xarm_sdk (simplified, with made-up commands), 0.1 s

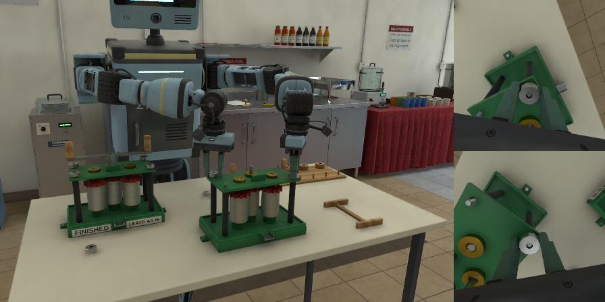R 520 48 191, -1 0 -100, -62 -78 0, 29. L 611 270 191, 0 0 -100, 75 -66 0, 30. Base. Camera 1470 -322 540, -88 38 -27, 39 92 1
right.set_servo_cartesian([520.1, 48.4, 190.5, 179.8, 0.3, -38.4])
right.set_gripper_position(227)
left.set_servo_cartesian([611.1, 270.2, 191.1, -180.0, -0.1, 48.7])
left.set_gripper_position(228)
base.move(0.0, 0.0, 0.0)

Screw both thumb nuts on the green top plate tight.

right.set_servo_cartesian([520.1, 48.3, 190.5, 179.8, 0.3, -64.7])
right.set_gripper_position(0)
left.set_servo_cartesian([609.7, 270.0, 191.0, -179.8, 0.1, 24.6])
left.set_gripper_position(0)
